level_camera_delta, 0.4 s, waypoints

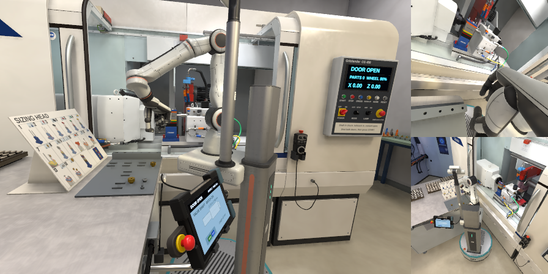R -252 193 1034, 2 100 6, 45 -6 89, 19, tips 23 38 154, 24 95 157, 9 61 105, -14 57 94, -30 55 84. Base. Camera 1273, 1 20 98, 100 -4 0

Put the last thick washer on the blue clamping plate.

R511536345497495500501t500500500i499500500m500500500r500501500l500500500 B500500500
